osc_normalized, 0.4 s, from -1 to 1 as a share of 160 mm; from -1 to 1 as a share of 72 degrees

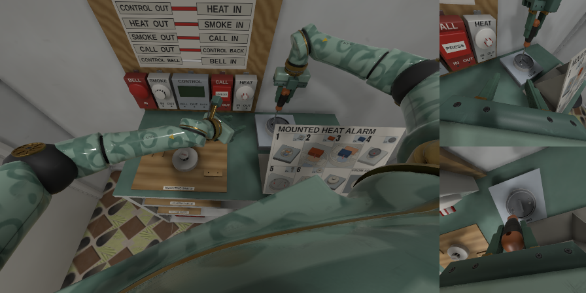R 466 -456 1068, -2 0 -100, -49 -87 1, 33. L 425 -229 1065, 32 -81 -50, -93 -36 0, 54. Base. Camera 89 -26 1512, 50 -21 -84, -38 -92 0

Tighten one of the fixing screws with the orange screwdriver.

[-0.008, -0.001, -0.001, -0.008, 0.001, -0.708, 0.59, 0.000, 0.000, 0.000, 0.000, 0.000, 0.000, 0.02, 0.000, 0.000, 0.000]
